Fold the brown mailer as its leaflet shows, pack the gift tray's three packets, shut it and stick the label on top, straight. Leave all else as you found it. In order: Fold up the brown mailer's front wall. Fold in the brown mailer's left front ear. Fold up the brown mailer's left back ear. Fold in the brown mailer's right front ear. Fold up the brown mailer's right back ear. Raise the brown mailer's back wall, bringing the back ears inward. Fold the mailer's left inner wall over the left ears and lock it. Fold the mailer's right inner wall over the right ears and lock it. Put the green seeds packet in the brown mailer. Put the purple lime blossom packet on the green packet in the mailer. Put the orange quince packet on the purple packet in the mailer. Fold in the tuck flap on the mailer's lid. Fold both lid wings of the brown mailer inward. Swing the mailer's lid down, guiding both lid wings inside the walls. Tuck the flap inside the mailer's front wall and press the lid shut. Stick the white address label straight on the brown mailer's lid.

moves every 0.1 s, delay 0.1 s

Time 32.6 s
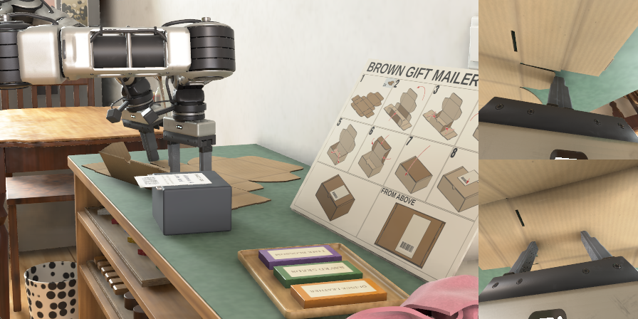C512 R478585602501600501432500574085e490516532 L454584656520596519433499575000e379501662

L512477487
L517478482
L521483477498501499500
L525494474493501500500
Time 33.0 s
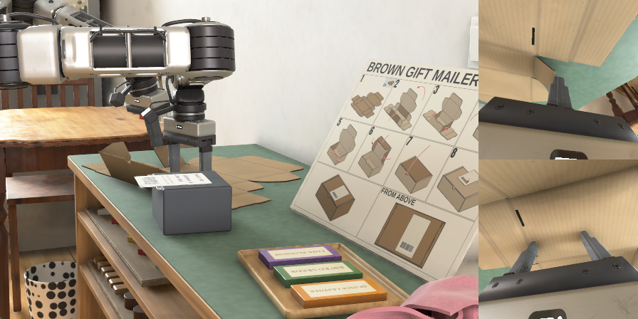C512 R478585602501600501432500574085e490516532 L457574652520596519433499575000e381497660

L525504474488502501500
L523511476485502501500
L520517479484502501500
L515521484488501501500
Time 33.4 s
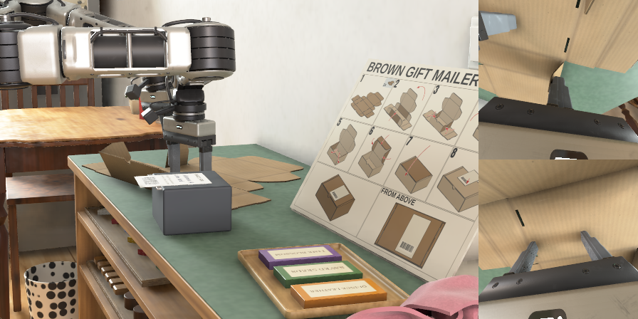C512 R478585602501600501432500574085e490516532 L467574641519598504435510576000e389503656

L511521490493500502500
L507518494
L504513498
L502507499
